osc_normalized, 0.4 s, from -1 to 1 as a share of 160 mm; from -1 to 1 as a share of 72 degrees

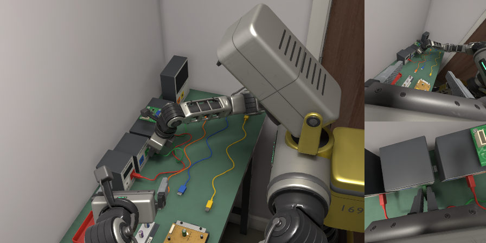R 520 -241 49, 44 -6 -90, -12 -99 0, 10. L 379 186 400, 15 -89 -43, -98 -20 8, 110. Base. Camera 102 704 1071, 23 -72 -66, -97 -26 -6

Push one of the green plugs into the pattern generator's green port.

[-0.004, 0.000, 0.007, 0.000, 0.002, 0.000, 0.62, 0.000, 0.000, 0.000, 0.000, 0.000, 0.000, -1.00, 0.000, 0.000, 0.000]
